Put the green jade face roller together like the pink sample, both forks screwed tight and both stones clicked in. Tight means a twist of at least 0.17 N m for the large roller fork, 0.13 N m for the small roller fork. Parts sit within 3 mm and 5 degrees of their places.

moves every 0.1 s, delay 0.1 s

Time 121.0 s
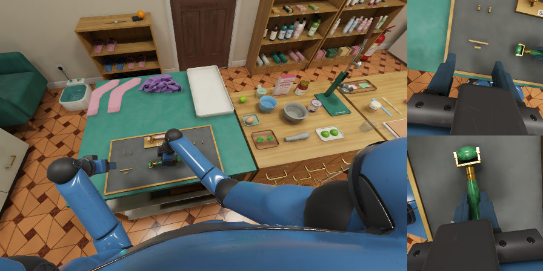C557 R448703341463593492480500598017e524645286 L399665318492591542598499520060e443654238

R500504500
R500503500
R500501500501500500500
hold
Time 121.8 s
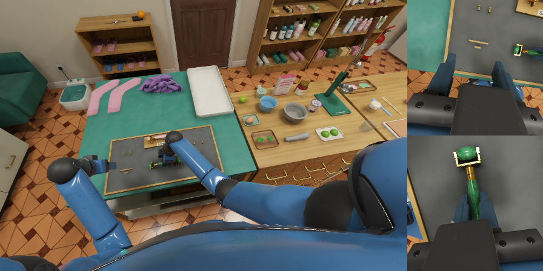C557 R448706341463593493480500598017e524645286 L399665318492591542598499520060e443654238

hold
hold
hold
hold
hold
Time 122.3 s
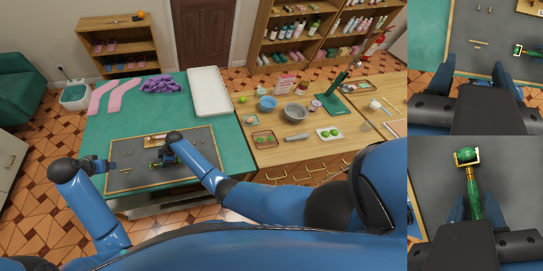C557 R448706341463593493480500598031e524645286 L399665318492590542598499520060e443654238

R502496500
R505490501
R508482501
R511473502
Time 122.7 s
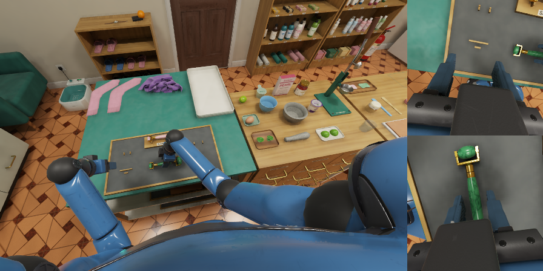C557 R450703341463593493480500598036e525645286 L399665318492591542598499520060e443654238

R513467503500500500524
R515462503
R515463502
R512469502
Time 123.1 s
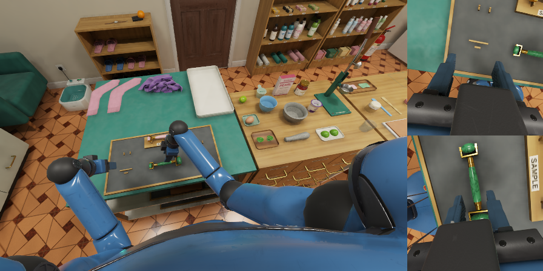C557 R456687342463593494481499598037e527646285 L399665318492590542598499520060e443654238

R509478502
R506485501
R503491501
hold
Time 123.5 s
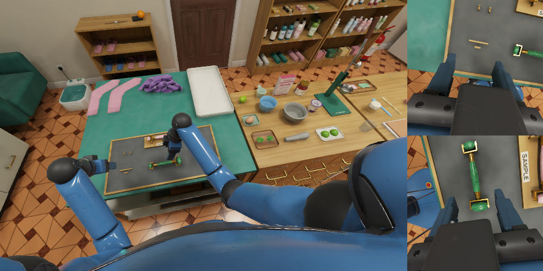C557 R459679343463593493480499598060e528646286 L399665318492590542598499520060e443654238

R500499500
hold
hold
hold
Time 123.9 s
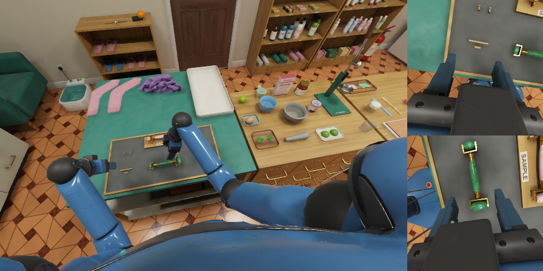C557 R460678343463593493480500598060e528646286 L399665318492590542598499520060e443654238

hold
hold
hold
hold
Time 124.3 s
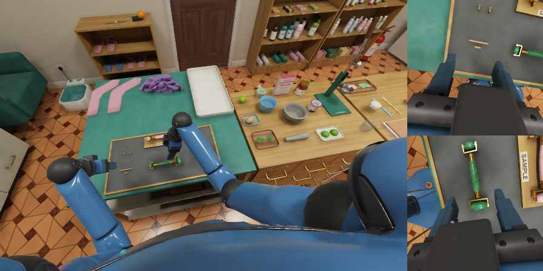C557 R459678343463593493480500598060e528646286 L399665318492590542598499520060e443654238

done
